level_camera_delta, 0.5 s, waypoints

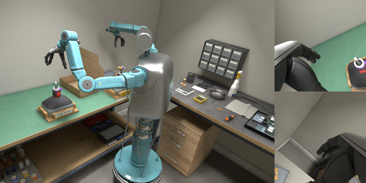R -116 547 1972, 1 100 0, 70 0 71, 68, tips 15 5 124, 24 88 126, 6 88 125. L -438 489 1159, 0 100 0, 96 0 -29, 96, tips 15 12 123, 21 -106 124, 4 -106 125. Base. Camera 909, 6 47 88, 99 -12 0

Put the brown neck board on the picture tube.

R503684543501440500499t500500500i500501500m500500500 L500500500 B500500500
